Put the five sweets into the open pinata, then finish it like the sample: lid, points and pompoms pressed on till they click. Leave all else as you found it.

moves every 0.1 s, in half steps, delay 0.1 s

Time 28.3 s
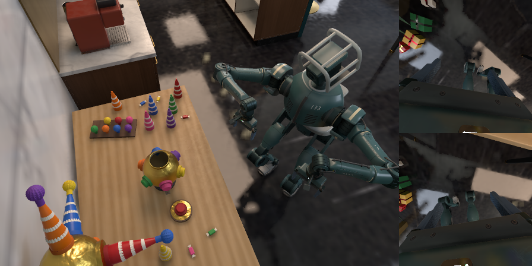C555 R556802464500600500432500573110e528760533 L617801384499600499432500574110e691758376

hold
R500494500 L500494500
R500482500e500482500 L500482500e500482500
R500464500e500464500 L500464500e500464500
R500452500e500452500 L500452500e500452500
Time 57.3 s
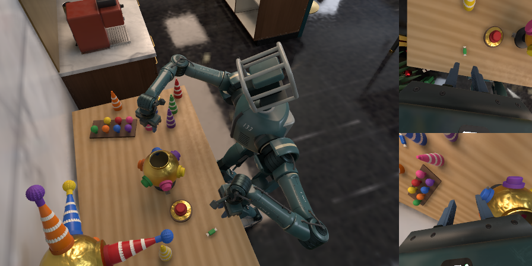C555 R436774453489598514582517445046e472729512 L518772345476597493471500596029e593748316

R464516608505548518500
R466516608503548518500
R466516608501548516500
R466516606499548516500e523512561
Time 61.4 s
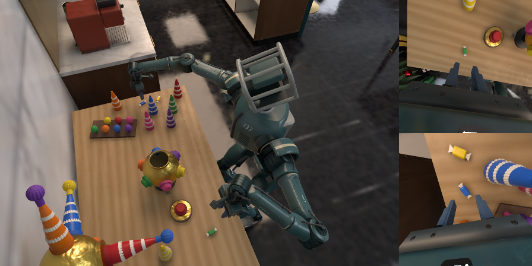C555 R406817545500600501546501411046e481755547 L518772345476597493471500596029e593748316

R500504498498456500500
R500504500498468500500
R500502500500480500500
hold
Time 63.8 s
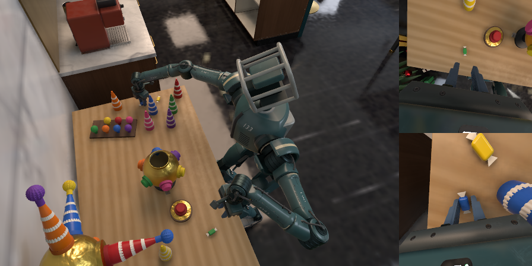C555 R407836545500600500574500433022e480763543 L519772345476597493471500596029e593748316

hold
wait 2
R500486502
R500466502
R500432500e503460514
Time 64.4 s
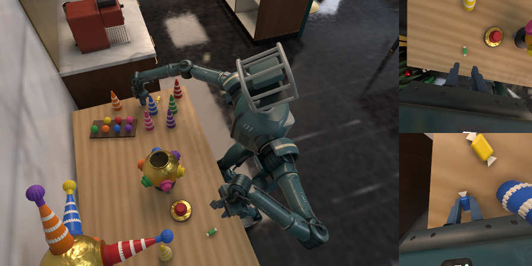C555 R407834545500600500575500433019e480763544 L518772345476597493471500596029e593748316

R500406496500498500500
R497392488504492504500
R495396476510484507500
R495404456517474511500
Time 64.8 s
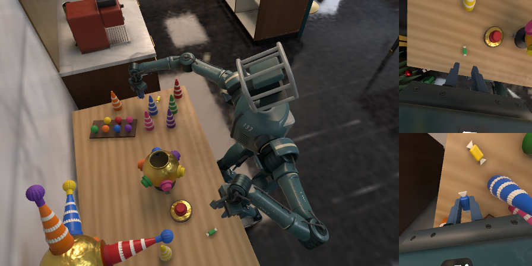C555 R406815544498600502577503436019e482754547 L518772345476597493471500596029e593748316

R496416438523464511500
R498430422525458511500
R503440412525458509500
R507448406524458507500
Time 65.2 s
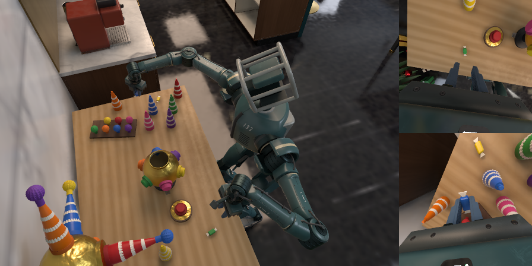C555 R406798530487598517590519460019e484746549 L518772345476597493471500596029e593748316

R510450404524458503500
R514454403522458499500
R518456401520460497500e480466457
R522460401518460495500
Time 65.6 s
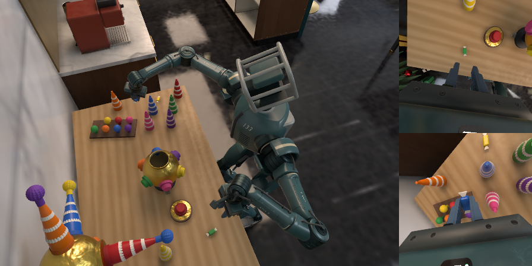C555 R409788511478594528596525492019e481741544 L518772345476597493471500596029e593748316

R524460401518460493500
R526464399517460491500
R528464397515460489500
R532468398513462487500
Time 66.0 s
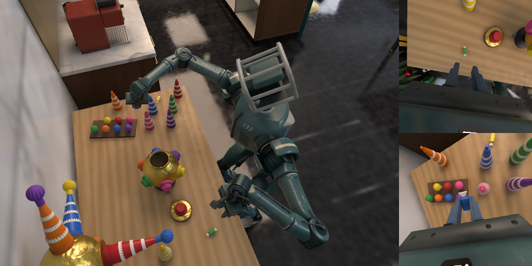C555 R414780490474591533595519523019e476734533 L518772345476597493471500596029e593748316

R534470398511462485500
R536472398507460484500
R536474398505460482500
R538478398503460480500
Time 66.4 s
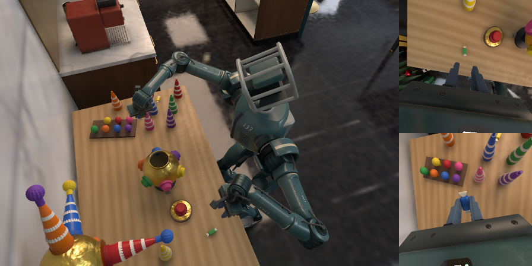C555 R422774469474591532586507550019e473730519 L518772345476597493471500596029e593748316

R542482396501460480500
R544484396497460480500e500484430
R546486394495460478500e508476428
R546490394491460477500e508482430
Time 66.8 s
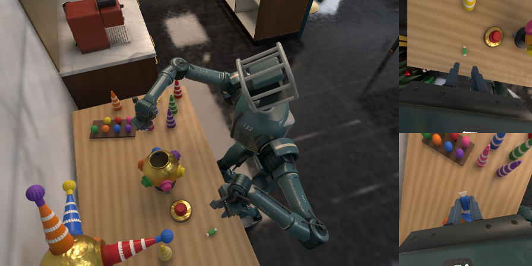C555 R431770448479594526569495573019e472727504 L518772345476597493471500596029e593748316

R548496395489458477500e506496434
R550504395485458477500
R552508397483458477500
R548514405481462479500
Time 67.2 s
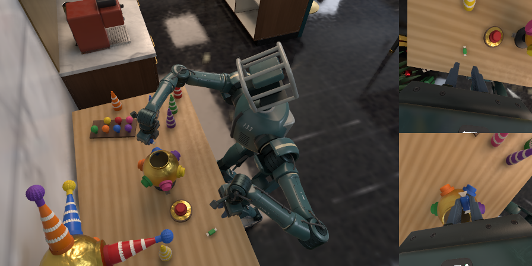C555 R441770426490599513543492590019e474726490 L518772345476597493471500596029e593748316

R543522418481466481500
R529526446485476487500
R516524473490488493500
R507514490496496498500
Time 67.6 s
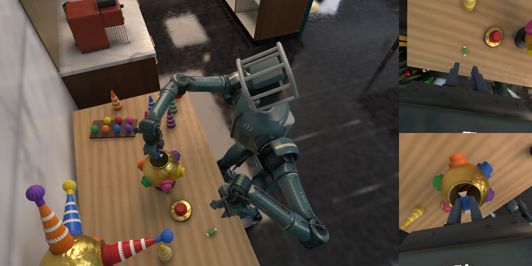C555 R449774411500600501522499598019e474731481 L518772345476597493471500596029e593748316

hold
hold
hold
R504520502
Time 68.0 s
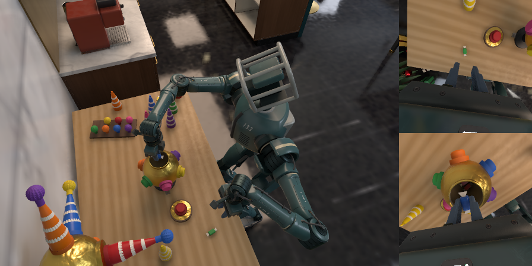C555 R450775411500600500521500598019e473732481 L518772345476597493471500596029e593748316

R508540502
R506556502
R502558500
R500562500
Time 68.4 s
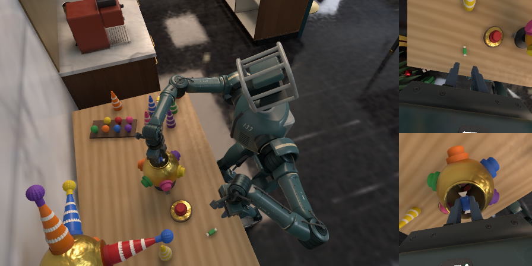C555 R451782411500600500521500598019e472735483 L518772345476597493471500596029e593748316

R500562500
R500560500
R500552500
R500536500
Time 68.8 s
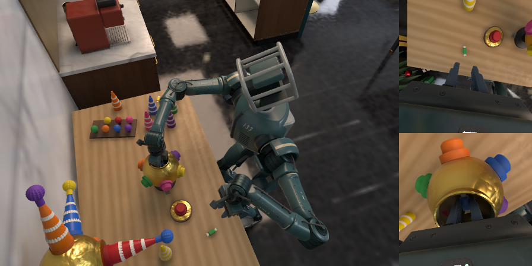C555 R451796411500600500521500598019e470741484 L518772345476597493471500596029e593748316

R500522500500500500510
R500510500
hold
hold
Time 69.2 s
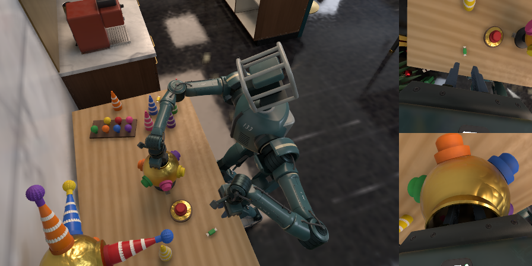C555 R451800411500600500521500598029e470744484 L518772345476597493471500596029e593748316

hold
hold
R500480500
R500458500
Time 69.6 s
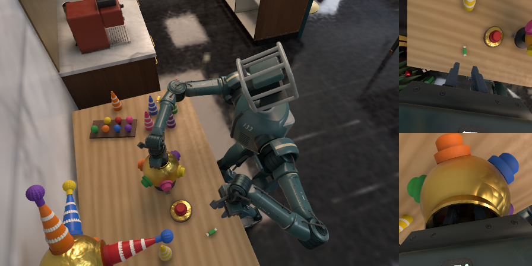C555 R451800411500600500521500598029e470744484 L518772345476597493471500596029e593748316

R500428500
R500410500
R498406500
R498420506500500500517
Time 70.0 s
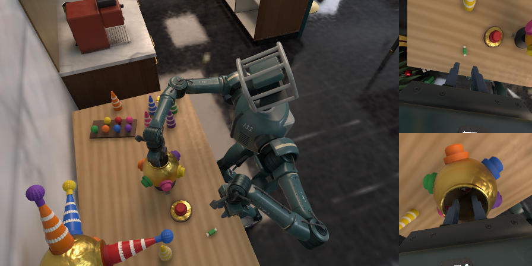C555 R451785411500600500521500598029e471738483 L518772345476597493471500596029e593748316

R492438532
R484452563500504500500
R481464589502510500500e496476578
R480470603502516502500
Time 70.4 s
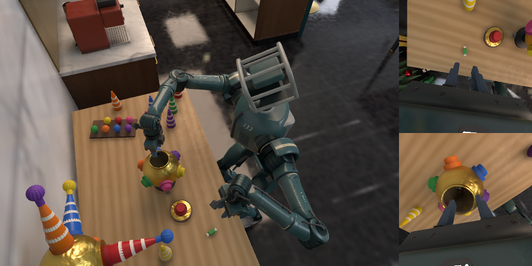C555 R448773419500600500523500597046e472731488 L518772345476597493471500596029e593748316

R480478611504524502500
R479484613504530502500
R481490613502534504500
R485494613500534504500
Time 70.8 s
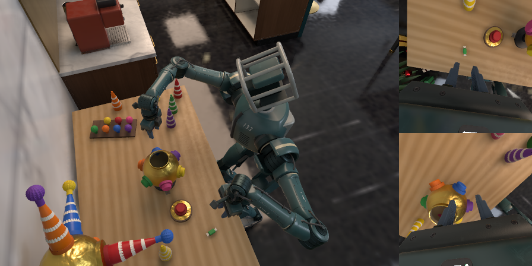C555 R444768442498600502540499592046e472728508 L518772345476597493471500596029e593748316

R485498613498534504500
R485502613498534502500e529508596
R486506611496532502500e535510592
R488508609494532502500
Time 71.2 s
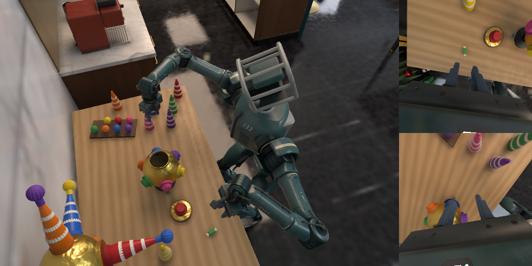C555 R441768466496600501561502579046e476730528 L518772345476597493471500596029e593748316

R490514612492534502500
R490516612492534502500
R490522610490532501500
R490524608488532499500
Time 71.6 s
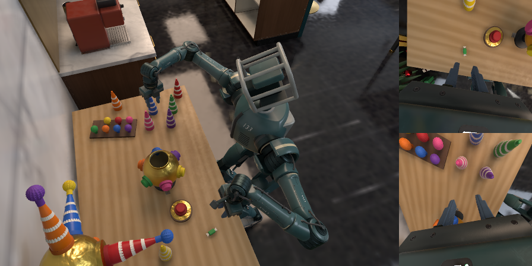C555 R438771489494600496578507562046e485735547 L518772345476597493471500596029e593748316

R492528608486534499500
R492532606486534497500
R494536604484532497500
R494540602482532497500
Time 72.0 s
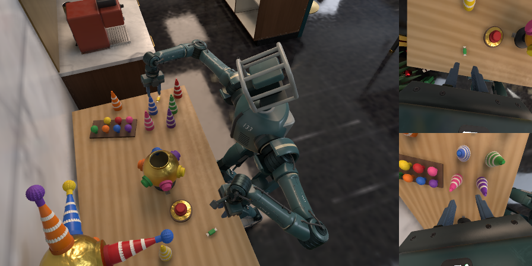C555 R436776508493599488589511544046e496743561 L518772345476597493471500596029e593748316

R494544600480532495500
R494548598478532493500
R494552596478532493500
R495558592476532493500
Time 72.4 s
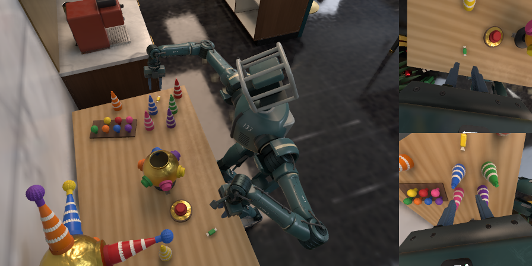C555 R435786531493596473598512517046e507750570 L518772345476597493471500596029e593748316

R495562588475530491500
R493568584475530489500
R494574578477526489500
R494580572480520491500
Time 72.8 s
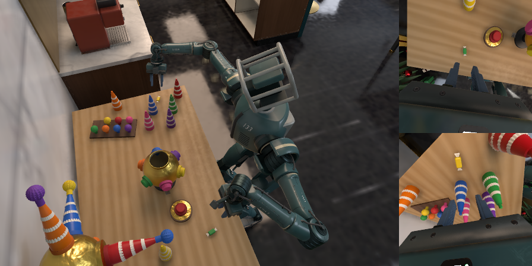C555 R433800549493590458600505494046e513753573 L518772345476597493471500596029e593748316

R494580562486512493500
R493576552494506496500e471506486
R494558534e475502487
R495538518500502500500e484502491
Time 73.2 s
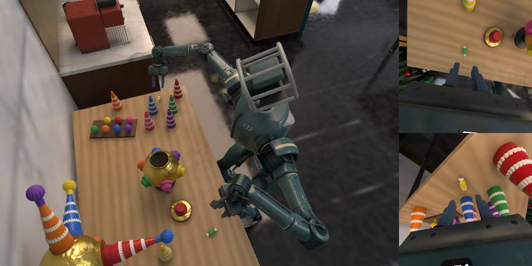C555 R432816561493587450599500486046e508755570 L518772345476597493471500596029e593748316

R500518506e494502498
R500506502
hold
hold
R499512490
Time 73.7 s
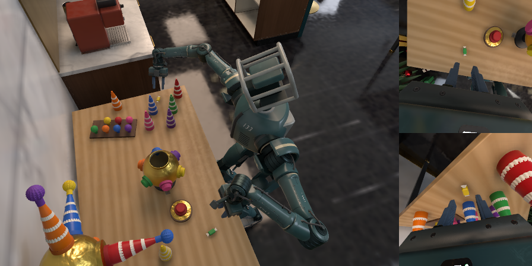C555 R431819563493586450599500485046e506756569 L518772345476597493471500596029e593748316

R497524480
R496538470
R496548466502498502500
R496552468
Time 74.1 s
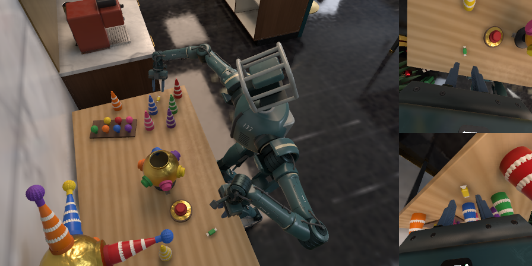C555 R431824559493587450599499485046e505756569 L518772345476597493471500596029e593748316

R498548472
R497536480
R499522488
R498508496
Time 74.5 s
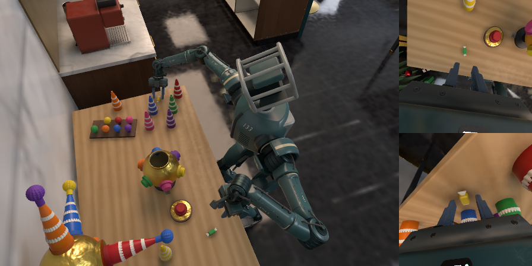C555 R430833553493587451599500486046e504758568 L518772345476597493471500596029e593748316

hold
R500500500
R500500500500500500470
hold
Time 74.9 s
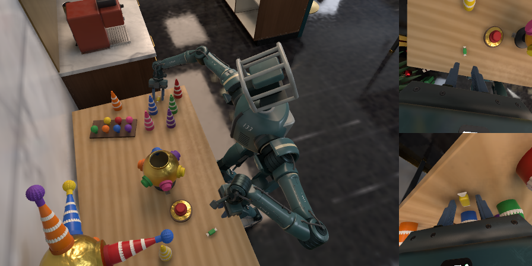C555 R430834552493587451599501486046e503759567 L518772345476597493471500596029e593748316

R500500500
hold
hold
hold
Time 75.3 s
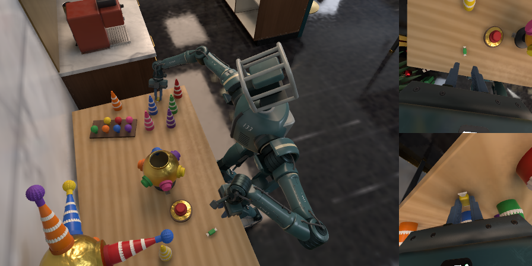C555 R430834552493587451599501486019e503759567 L518772345476597493471500596029e593748316

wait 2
R500484500
R500462500
R500428500
R500404498
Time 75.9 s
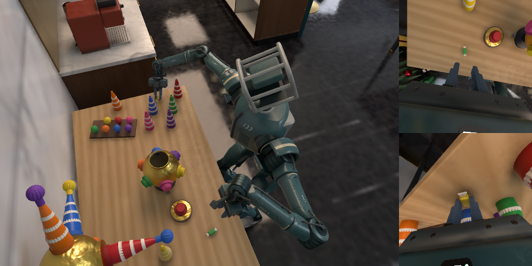C555 R430831552492587451599501486019e504758568 L518772345476597493471500596029e593748316

R500392500
R500392496
R501398478502494500500
R506406458506486502500
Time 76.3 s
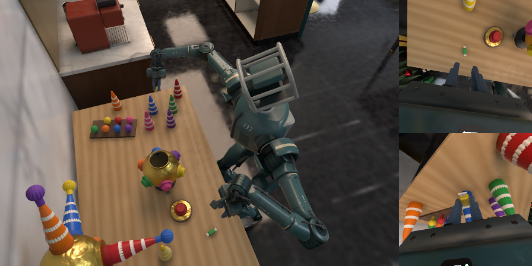C555 R430810552492587451599501486019e509754571 L518772345476597493471500596029e593748316

R510416438514474507500
R512426429519464511500
R513434419521456511500e483478487
R513442417521452511500
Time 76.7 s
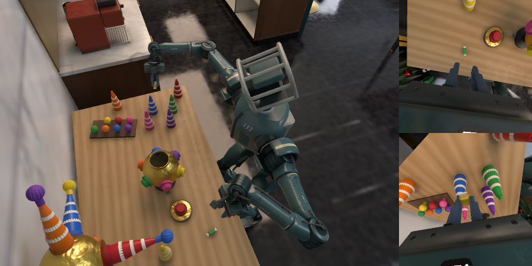C555 R432792541495591459600506503019e509752571 L519772345476597493471500596029e593748316

R513446413522450509500
R515452411520450507500
R513454407518448507500
R514456405516448507500
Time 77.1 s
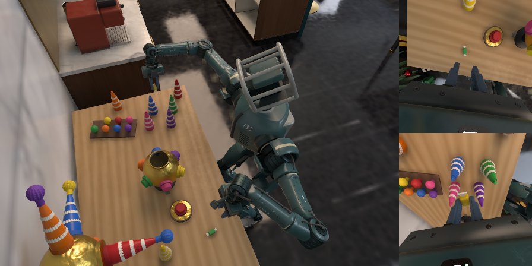C555 R435780524500596473592510538019e503747567 L518772345476597493471500596029e593748316

R514460401514448505500
R514464401512448505500e451462449
R514468399512446505500e451460443
R514468397510448505500e452462437
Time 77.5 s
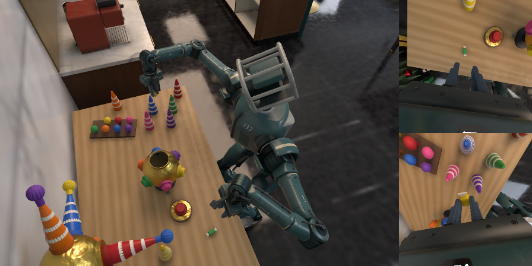C555 R439772503504599484571508570019e493740557 L518772345476597493471500596029e593748316

R514472393508448502500e450468429
R512478393506446502500e454470425
R512482393506446502500e457472419
R512484393506446502500e461474414
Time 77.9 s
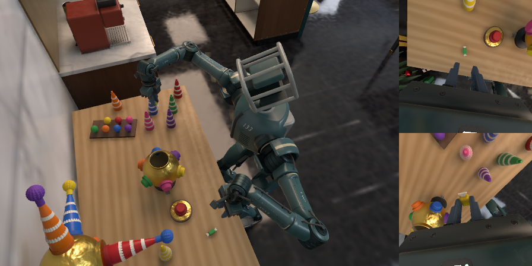C555 R442767482506600493539504592019e483733543 L518772345476597493471500596029e593748316

R512488391504446502500e465480410
R510492388502446502500e469484406
R510498388500446502500e473488404
R512502389500448502500
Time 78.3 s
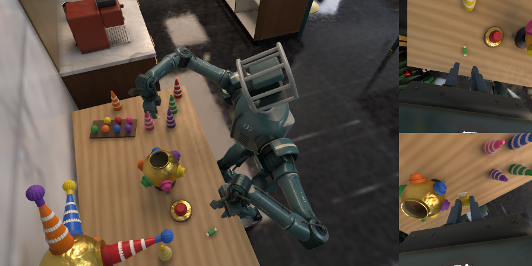C555 R444764462506600499505501600019e475728524 L518772345476597493471500596029e593748316

R512508391500448502500
R510512390498446504500
R510522390498446504500
R510528392498448504500
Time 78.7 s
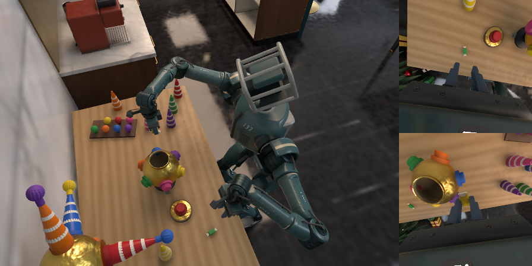C555 R447765436505600502463500593019e472728504 L518772345476597493471500596029e593748316

R508534400496450506500
R507534414496456506500
R505530440496468504500
R502520464498480502500
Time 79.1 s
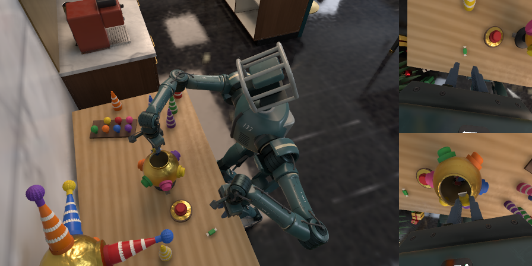C555 R449772416501600501433500574019e472731486 L518772345476597493471500596029e593748316

R501510484498490502500
R500504496
hold
hold
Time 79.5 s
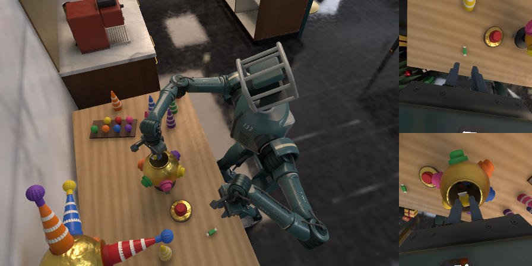C555 R450775411500600500426500567019e473733482 L518772345476597493471500596029e593748316

R504518500
R508538498
R506556498
R502562500
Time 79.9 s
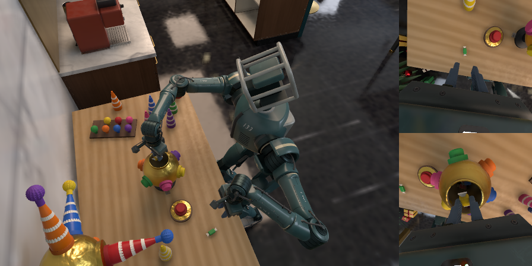C555 R450778411500600500426500567019e472735483 L519772345476597493471500596029e593748316

R500564500e494524508
R500564500
R502560500
R502554502
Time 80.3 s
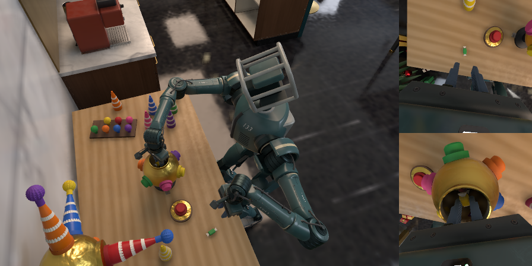C555 R451791411500600499426500567019e471740484 L518772345476597493471500596029e593748316

R500538500
R500524500500500500510
R500510500
hold
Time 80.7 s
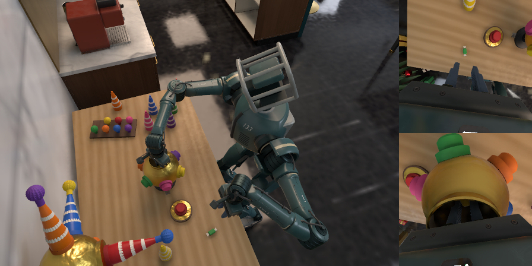C555 R451800411500600499426500567020e470744484 L518772345476597493471500596029e593748316

hold
hold
hold
hold
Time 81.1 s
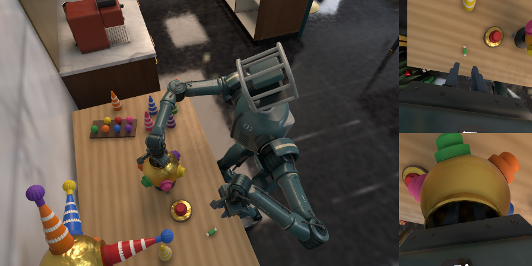C555 R451800411500600499426500567029e470744484 L518772345476597493471500596029e593748316

R500484500 L496514500500496498517
R500464500 L492534498502494496500
R498432498 L488562497505490490500
R498410498 L486584497507486488500
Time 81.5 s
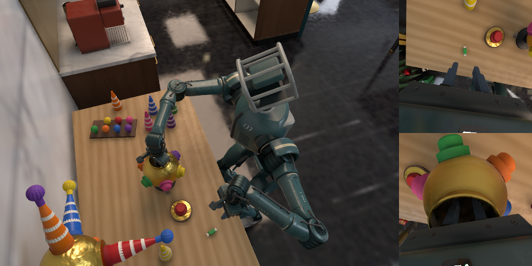C555 R451797411500600499426500567029e470743484 L518775344477597493469500595040e592749316

R500400500 L482598497507484486500
R502408506500502500500 L480602495507484486500e478498499
R506424530500508502500 L482602495507484484500
R511444557500514502500 L484600495505484486500
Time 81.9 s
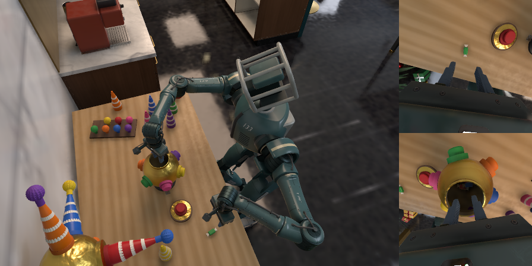C555 R451778411500600499426500568029e472734483 L514794344487599496459498591046e589749316

R515462583498524504500 L488594497505486486500
R518476597498532506500 L490580499505488488500
R520488605498536508500e504486612 L494558500502490492500
R520494605498538508500e511492615 L498536500500494496500
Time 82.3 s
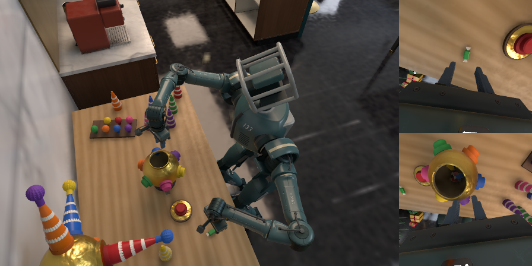C555 R454769426496600498438499578029e471729500 L511813343498600499449500586046e581750315

R520500605496538506500e520496613 L500516500
R520502607494538506500
R520504607494538506500
R520504607496536506500
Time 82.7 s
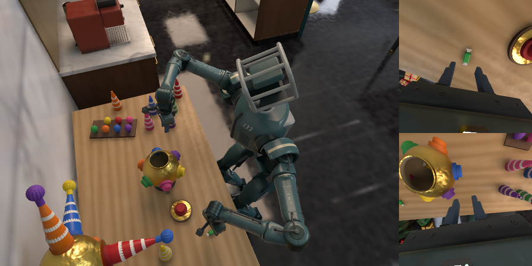C555 R457768448490599497461499592029e475728524 L511818343500600499447500585046e579750315

R520504605496536506500
R520504605494536506500
R520506607492538506500
R520506607492538506500
